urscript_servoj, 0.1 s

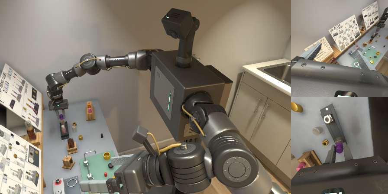R joints 84 27 -129 37 -58 28 -155, 640 -459 92, 0 0 -100, 100 -8 0, 23. L joints 13 84 38 128 -68 15 -94, 453 410 558, 77 -49 -42, -63 -69 -36, 110. Torso joints 852. Base. Camera 464 736 978, -27 -79 -55, -95 30 3
servoj([1.4708, 0.4752, -2.2512, 0.6496, -1.0086, 0.4959, -2.7118]) # right
rq_move(202) # right
servoj([0.2265, 1.4679, 0.6591, 2.2347, -1.1838, 0.2549, -1.6408]) # left
rq_move(0) # left
set_torso([0.852])
set_base([0.000, 0.000, 0.0000])

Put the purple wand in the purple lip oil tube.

servoj([1.4510, 0.4627, -2.2446, 0.6148, -1.0089, 0.5021, -2.6738]) # right
rq_move(255) # right
set_base([0.000, 0.000, 0.0003])
